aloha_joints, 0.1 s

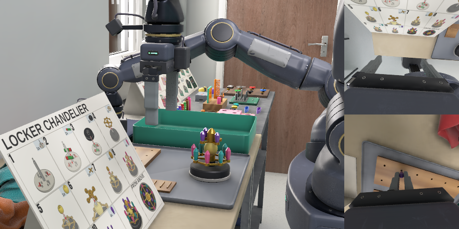R joints -7 72 10 45 -31 71 0, 652 -81 51, 0 0 -100, 39 -92 0, 12. L joints -1 6 0 99 -21 76 7, 400 281 281, 0 0 -100, 0 -100 0, 110. Torso joints 513. Base. Camera 167 1071 461, 26 -94 -22, -96 -27 2
[-0.023, 0.109, 0.004, 1.730, -0.361, 1.328, 0.118, 1.00, -0.129, 1.253, 0.183, 0.780, -0.549, 1.234, 0.006, 0.11, 0.513, 0.000, 0.000, 0.000]

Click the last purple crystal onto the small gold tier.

[-0.023, 0.108, 0.004, 1.731, -0.361, 1.328, 0.119, 1.00, -0.121, 1.109, 0.180, 0.992, -0.546, 1.180, 0.050, 0.00, 0.513, 0.000, 0.000, 0.000]
